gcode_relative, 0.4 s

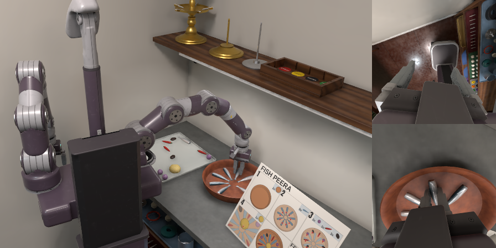R 57 -690 26, 0 0 -100, -75 -66 0, 19. L 292 128 137, -1 0 -100, -26 -97 0, 94. Base. Camera -1173 246 1118, 78 -40 -48, -45 -89 3

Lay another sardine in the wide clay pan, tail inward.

T1 G91 G1 X-0.2 Y-0.6 Z-2.7 A0.1 B0.0 C0.0 S34.3
